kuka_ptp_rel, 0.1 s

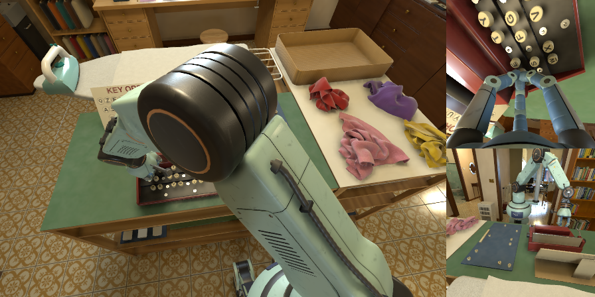R joints -49 37 97 -35 34 -45, 403 399 897, 30 0 -95, -48 86 -15, 0, tips 0 -8 148, 4 2 145, -8 4 148. Torso joints 277. Base. Head -8 56. Camera 40 199 1516, 55 -8 -83, -14 -99 0

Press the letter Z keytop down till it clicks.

PTP_REL {A1 0.00, A2 0.02, A3 -0.05, A4 0.02, A5 0.03, A6 -0.03}
GRIP(0.5)
SET_thumb({thumb_x 0.0, thumb_y 2.8, thumb_z -2.9})
SET_index({index_x -4.4, index_y -3.6, index_z -3.6})
SET_middle({middle_x 4.3, middle_y -2.1, middle_z -3.9})
